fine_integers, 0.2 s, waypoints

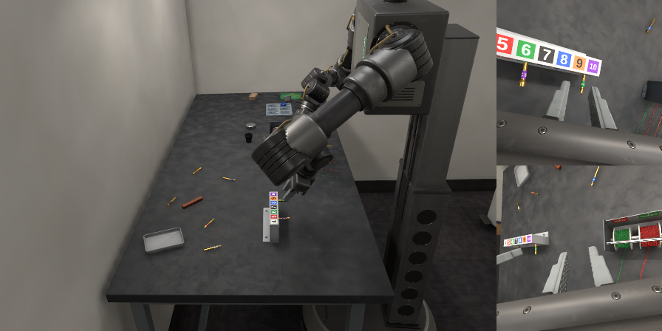R 341 -142 158, 47 46 -75, 23 -89 -40, 30. L 345 126 96, 42 -28 -86, 3 -95 32, 30. Base. Camera 321 1231 835, 12 -86 -50, -99 -11 -4
34132,-14230,15795,-25679,-1636,-7360,2971,34536,12647,9550,27649,1379,6029,2959,0,0,0

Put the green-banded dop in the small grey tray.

33581,-14498,14568,-26446,-88,-7100,2971,34174,11460,8762,27859,1782,5629,2959,-2,-1,-2
